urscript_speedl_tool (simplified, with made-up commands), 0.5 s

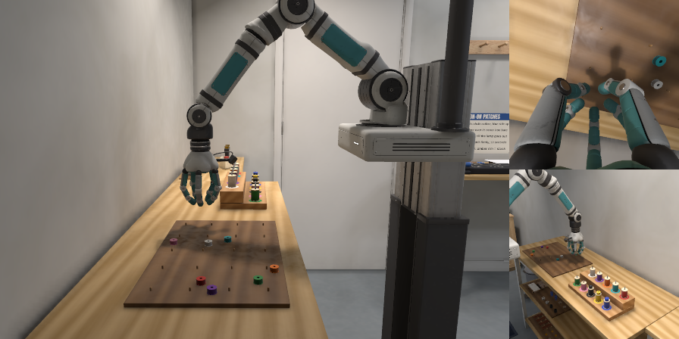R -158 299 1140, 1 100 1, -60 1 -80, 33, tips 0 -24 147, 23 -8 147, 15 20 146, -14 20 147, -23 -8 147. Base. Camera 396, 0 18 98, 100 -1 0

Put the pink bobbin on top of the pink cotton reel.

speedl(in_tool([0.060, 0.227, 0.048, 0.00, 0.00, 0.00]), a=5)
rq_move(202)
set_thumb([0.000, 0.000, 0.000])
set_index([0.000, 0.000, 0.000])
set_middle([0.000, 0.000, 0.000])
set_ring([0.000, 0.000, 0.000])
set_little([0.000, 0.000, 0.000])
set_base([0.000, 0.000, 0.000])
